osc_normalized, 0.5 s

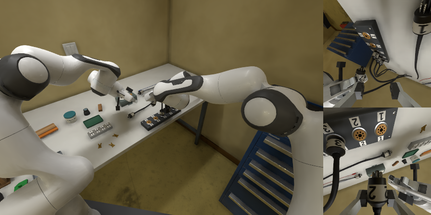R 657 168 1006, 25 65 -71, -70 63 33, 31. L 659 293 987, 12 -79 -60, 79 44 -42, 45. Camera -78 13 1528, 78 12 -61, 15 -99 0

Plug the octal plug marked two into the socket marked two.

[-0.142, -0.026, -0.164, -0.229, -0.217, -0.465, 1.00, -0.118, 0.229, -0.191, 0.429, -0.083, 0.333, -0.12]
